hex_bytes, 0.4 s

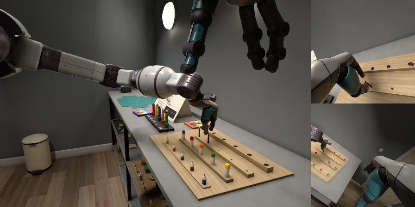R 115 10 314, 0 100 0, 93 0 37, 119, tips 21 -14 152, 30 130 154, 6 130 155. L 234 323 841, 5 100 6, -66 8 -74, 12, tips 22 -35 153, 23 -81 155, 9 -54 93. Base. Camera 415, 0 23 97, 100 2 0

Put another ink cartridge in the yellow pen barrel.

8008008008008008000008008008008008008008008008008018068A9800800800E6C800800800800800800800800800800800800
